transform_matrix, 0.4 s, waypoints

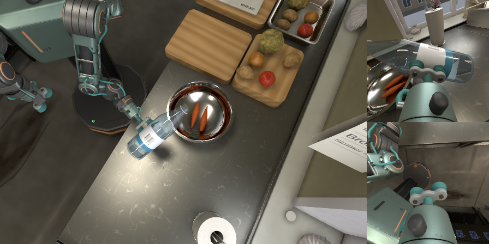R 463 -20 376, -2 11 -99, 84 -53 -8, 40. L 580 251 194, 85 43 -29, 27 -85 -46, 0. Camera 864 306 1093, -28 9 -96, 29 96 1
right matrix: 0.537 0.843 -0.025 0.463 0.839 -0.531 0.113 -0.020 0.083 -0.082 -0.993 0.376; gripper: 0.040
left matrix: 0.447 0.272 0.852 0.580 -0.309 -0.847 0.433 0.251 0.839 -0.457 -0.294 0.194; gripper: 0.000

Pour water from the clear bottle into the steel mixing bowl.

right matrix: 0.537 0.843 -0.024 0.462 0.840 -0.531 0.113 -0.020 0.083 -0.081 -0.993 0.377
left matrix: 0.438 0.280 0.854 0.579 -0.305 -0.847 0.434 0.252 0.846 -0.451 -0.286 0.197
